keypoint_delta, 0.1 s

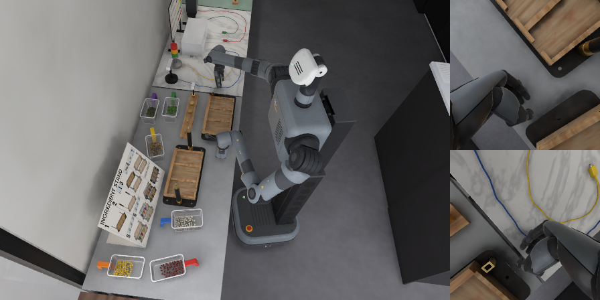R 28 1400 1423, 16 67 -72, -3 74 68, 20, tips 17 29 124, 25 65 125, 6 65 124, -13 40 67. L 44 1418 938, 10 65 76, 9 -76 64, 20, tips 17 -29 124, 25 -65 125, 6 -65 125, -13 -40 67. Base. Camera 1462, 4 84 55, 100 -5 0

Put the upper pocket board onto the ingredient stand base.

R512513497466492491471500495t500500499i500500500m500500500r500500499 L501503509496496503497503497t500501500i500500500m500500500r500500500
